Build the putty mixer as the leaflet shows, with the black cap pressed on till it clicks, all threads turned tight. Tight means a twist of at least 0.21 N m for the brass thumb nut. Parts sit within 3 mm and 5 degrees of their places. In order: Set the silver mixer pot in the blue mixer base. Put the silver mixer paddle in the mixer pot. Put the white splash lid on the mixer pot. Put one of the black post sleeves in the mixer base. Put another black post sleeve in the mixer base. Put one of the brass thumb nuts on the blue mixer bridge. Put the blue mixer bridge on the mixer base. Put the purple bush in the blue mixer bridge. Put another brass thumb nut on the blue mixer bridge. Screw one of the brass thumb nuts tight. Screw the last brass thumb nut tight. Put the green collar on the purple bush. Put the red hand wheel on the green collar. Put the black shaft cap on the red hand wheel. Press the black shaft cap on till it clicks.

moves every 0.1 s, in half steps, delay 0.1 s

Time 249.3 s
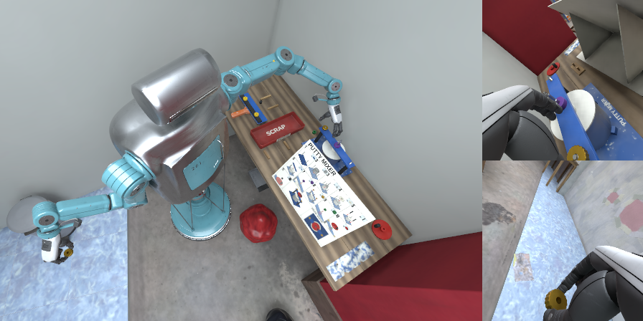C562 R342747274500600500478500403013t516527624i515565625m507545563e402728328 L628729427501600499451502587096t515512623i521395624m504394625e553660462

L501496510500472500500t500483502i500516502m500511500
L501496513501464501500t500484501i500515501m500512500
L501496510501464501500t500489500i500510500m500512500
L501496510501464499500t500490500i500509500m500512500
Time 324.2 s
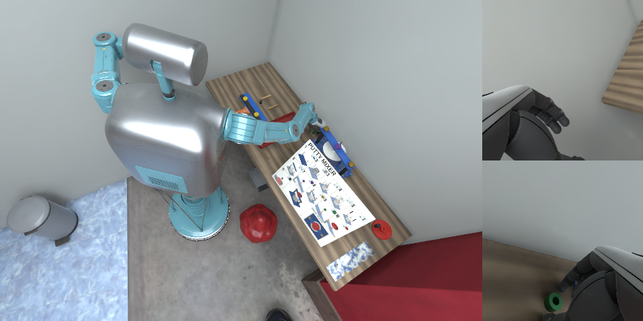C562 R630769448503600500598497483021t515522624i515572626m506543574e563700395 L441704482500600503505503400046t516484625i522423625m504423625e369660468

hold
Ri500494500
Rt500505500i500494500
Rt500504500i500494500
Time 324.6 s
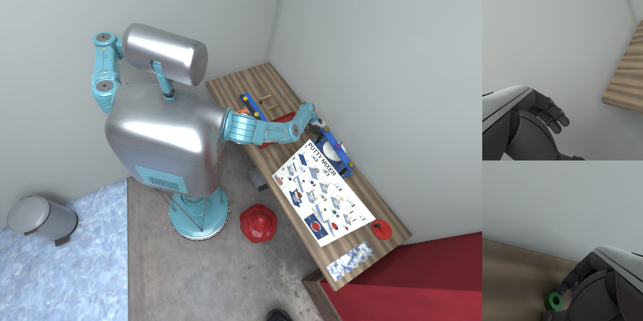C562 R630769448503600500598497483014t515526624i515567626m506543574e563700395 L441704482500600503505503400046t516484625i522423625m504423625e369660468

Rt500504500i500494500
Rt500505500i501493500
Rt500501499i500497499
Rt500506498i501494497m500500499
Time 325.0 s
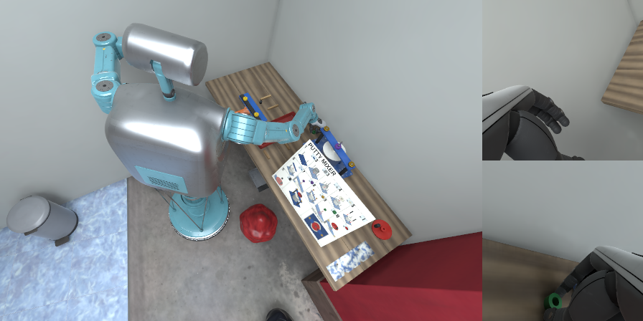C562 R630769448503600500598497483009t515528625i516561626m506543574e563700395 L440704482500600503505503400046t516484625i522423625m504423625e369660468

Rt501511497i502489496m500500497
Rt501515496i502488496
Rm500500497
Rm500500497
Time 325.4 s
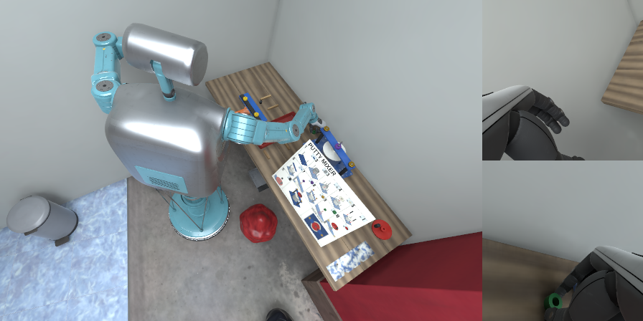C562 R630769448503600500598497483007t515529624i516560625m507543572e563700395 L441704482500600503505503400046t516484625i522423625m504423625e369660468

Ri502488496m500500497
Rm500500497
hold
Rt502513496m500500497
R500496500
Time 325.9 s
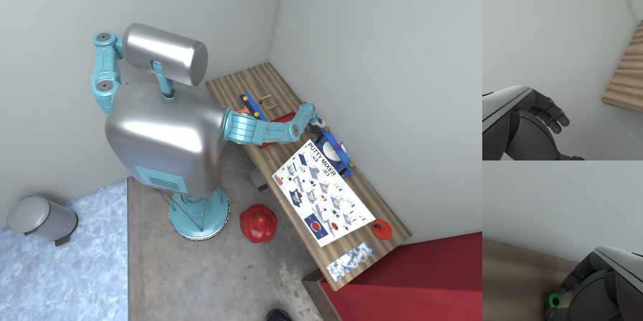C562 R630770448503600500598497483007t514530624i516560625m507544568e563700395 L441704482500600503505503400046t516484625i522423625m504423625e369660468

R500478500
R500456500t503513497m500500497
R502430499
R501414497500498500500e531478463
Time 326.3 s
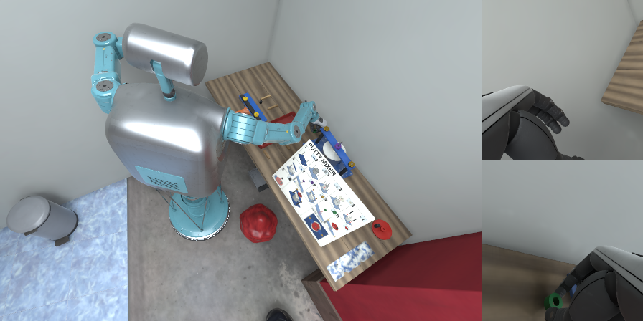C562 R630765448504600500598496483007t515530624i516560625m507544565e564699393 L441704482500600503505503400046t516484625i522423625m504423625e369660468

R502404493m500501499
R503404490498498501500
R503404486499496503500
R504404482501494502500
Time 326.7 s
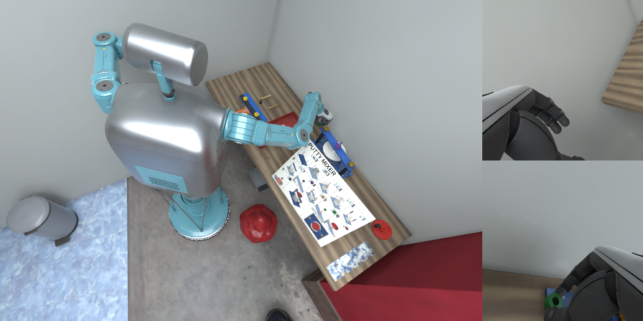C562 R630746447504600500599496484007t516530624i516560625m507545563e571694385 L441704482500600503505503400046t516484625i522423625m504423625e369660468

R507408472500494500500
R511410464500492500500
R513418453501488502500e530452440
R516428443499486503500e529442426
